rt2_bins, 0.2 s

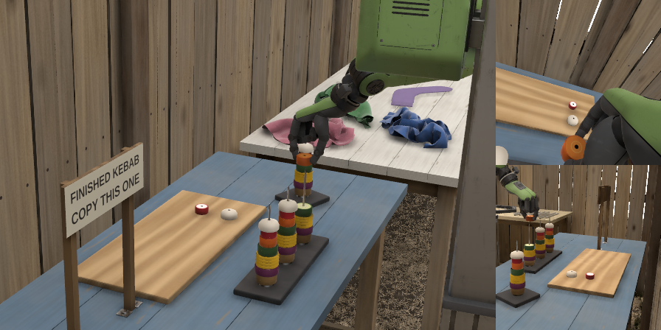R 271 -258 215, 8 19 -98, 93 -36 0, 17, tips 15 25 124, 15 69 125, 6 44 63, -10 42 56. Base. Camera -91 1356 802, 27 -90 -35, -95 -30 3

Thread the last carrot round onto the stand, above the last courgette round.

0 126 129 124 128 129 129 251 128 128 128 128 128 128 128 128 128 128 128 128 128 128 128
